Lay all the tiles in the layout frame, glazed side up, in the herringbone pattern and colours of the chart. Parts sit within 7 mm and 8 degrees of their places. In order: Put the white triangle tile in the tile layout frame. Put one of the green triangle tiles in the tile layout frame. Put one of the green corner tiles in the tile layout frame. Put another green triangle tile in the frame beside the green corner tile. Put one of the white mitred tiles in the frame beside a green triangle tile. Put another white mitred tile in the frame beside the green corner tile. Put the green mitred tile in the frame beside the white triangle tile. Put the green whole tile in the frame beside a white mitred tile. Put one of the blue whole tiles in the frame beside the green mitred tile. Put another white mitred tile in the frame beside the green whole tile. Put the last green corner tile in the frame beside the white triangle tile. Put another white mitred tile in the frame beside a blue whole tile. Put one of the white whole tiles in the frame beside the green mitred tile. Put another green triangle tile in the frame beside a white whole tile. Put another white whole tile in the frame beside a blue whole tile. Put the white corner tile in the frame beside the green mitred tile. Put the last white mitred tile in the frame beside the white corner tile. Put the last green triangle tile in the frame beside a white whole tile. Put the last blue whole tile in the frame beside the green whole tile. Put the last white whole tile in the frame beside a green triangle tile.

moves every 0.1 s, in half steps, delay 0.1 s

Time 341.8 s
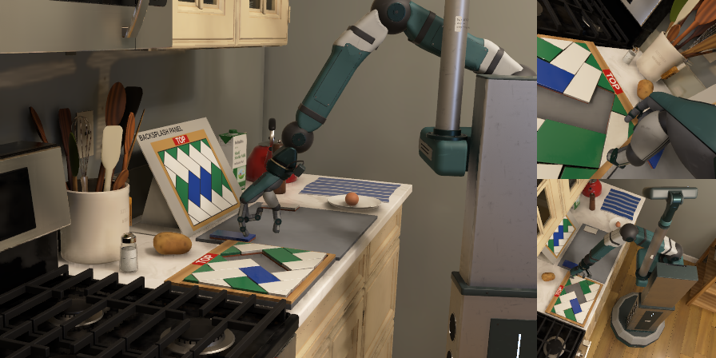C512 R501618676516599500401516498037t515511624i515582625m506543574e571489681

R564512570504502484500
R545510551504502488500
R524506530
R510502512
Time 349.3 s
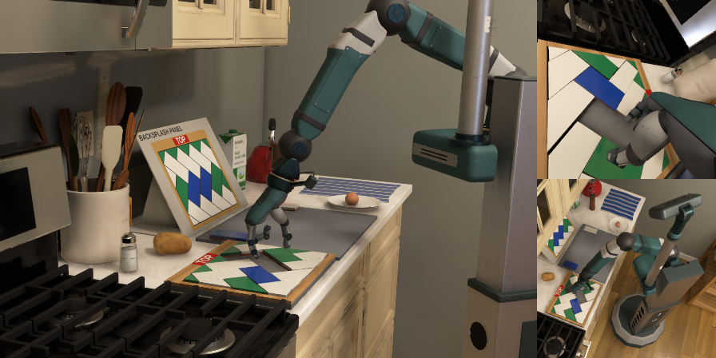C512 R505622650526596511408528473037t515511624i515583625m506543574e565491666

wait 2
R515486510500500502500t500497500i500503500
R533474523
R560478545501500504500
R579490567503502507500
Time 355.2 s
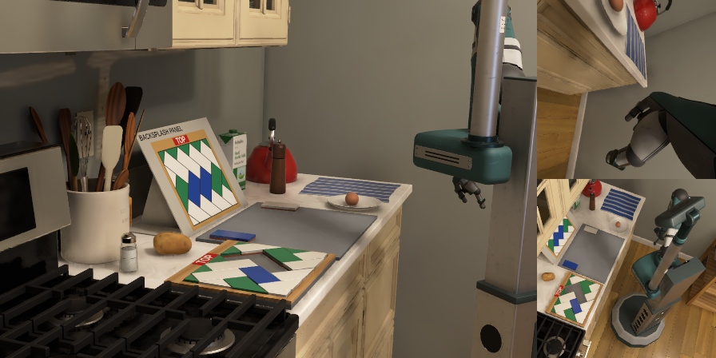C512 R654622783546586522456500590041t515508624i515585625m506543574e647487753

B500500556
B500500559
B500500562
B500500566
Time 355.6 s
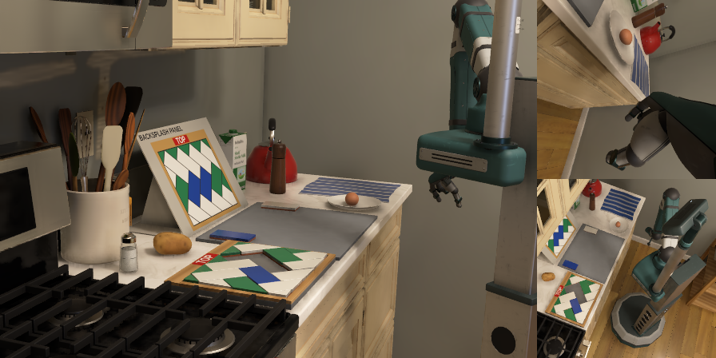C512 R635622783542586529442500581041t515508624i515585625m506543574e633487752

B500500570
R498500500 B500500573
B500500576
B500500577
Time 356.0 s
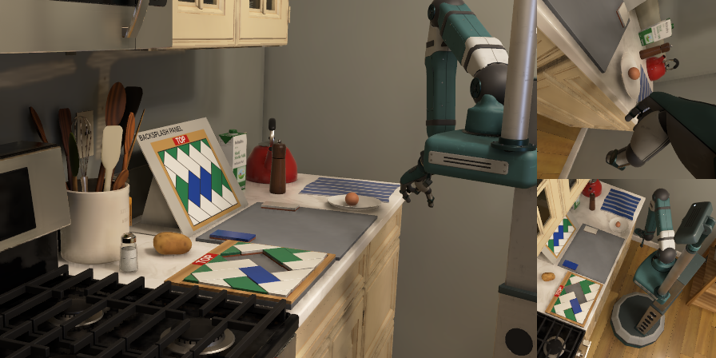C512 R612622779535586537427500568041t515508624i515585625m506543574e616487748

B500500579
B500500582
B500500584
B500500586
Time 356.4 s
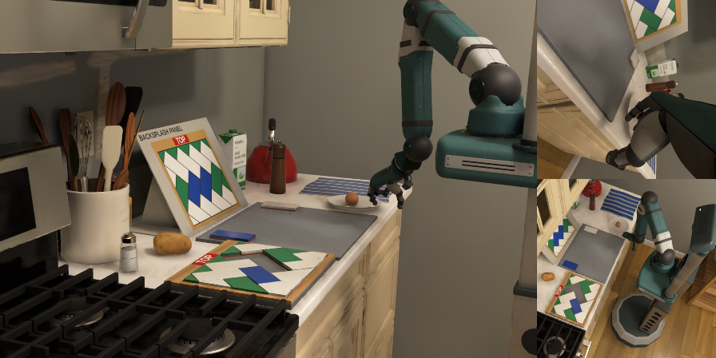C512 R587622769525586544413500549041t515508624i515585625m506543574e598487740

B500500587
B500500589
B500500589
B500500590
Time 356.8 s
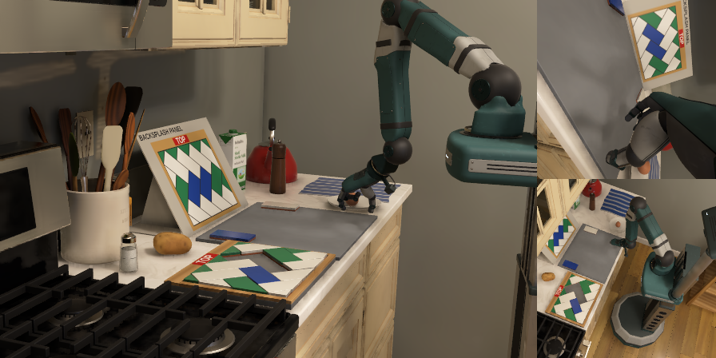C512 R563622751513586549403500526041t515508624i515585625m506543574e581487726

B500500589
B500500590
B500500590
B500500590
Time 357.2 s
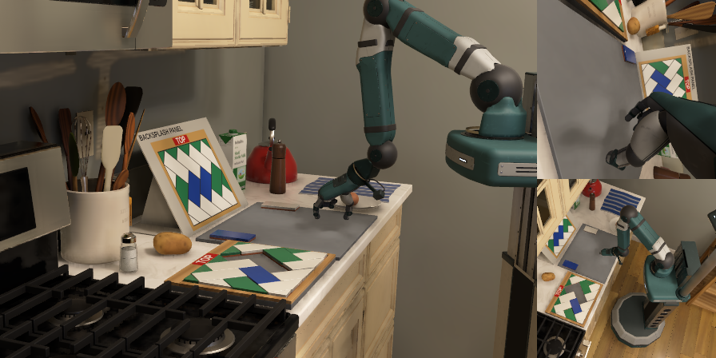C512 R544622727500586551400500499041t515508624i515585625m506543574e568487707

B500500589
B500500589
B500500586
B500500585
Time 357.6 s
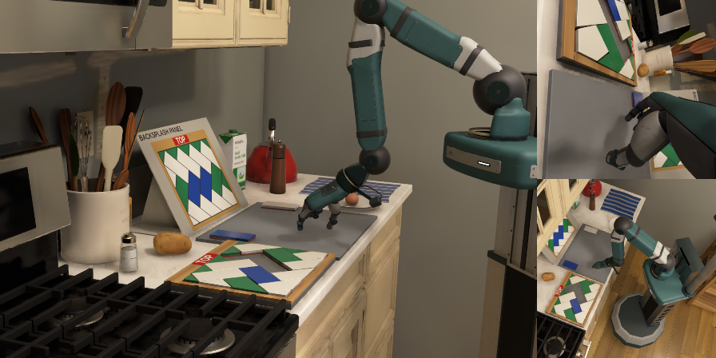C512 R532622699487586549404500473041t515508624i515585625m506543574e561487686

B500500584
B500500581
B500500579
B500500576
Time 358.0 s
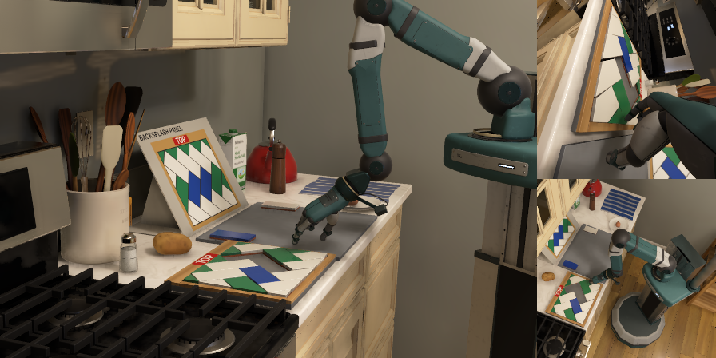C512 R528622671475586544413500451041t515508624i515585625m506543574e559487665

B500500574
B500500571
B500500568
B500500564
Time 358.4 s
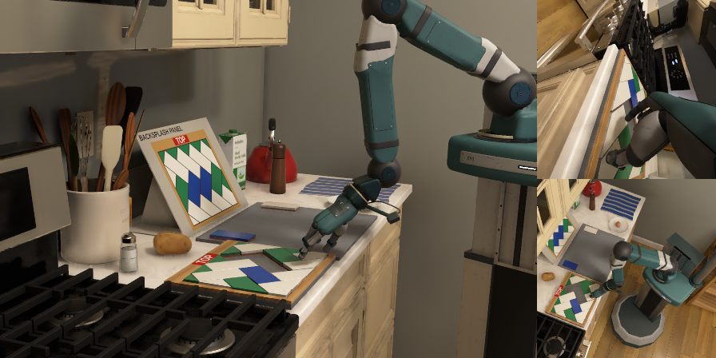C512 R530622645466586538426500433041t515508624i515585625m506543574e561487646

B500500561
B500500558
R500500500 B500500554
B500500549
